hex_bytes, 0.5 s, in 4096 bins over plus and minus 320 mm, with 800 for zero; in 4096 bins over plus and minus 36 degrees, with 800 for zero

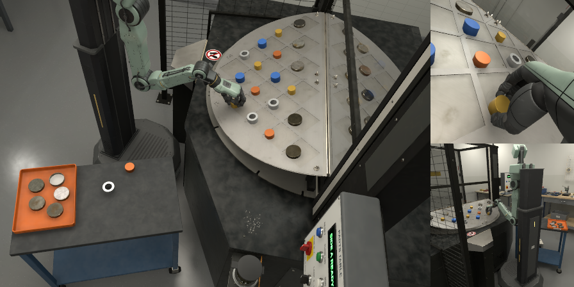R 224 1380 1242, 26 97 -4, 95 -26 -19, 31, tips 20 31 148, 31 81 150, 8 80 150, -13 52 67. Base. Camera 2292, 8 81 58, 100 -9 0

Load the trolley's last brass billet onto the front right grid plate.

8027DA80A800800800DD77F67C881A80381E80B80181B80E800800800800800800
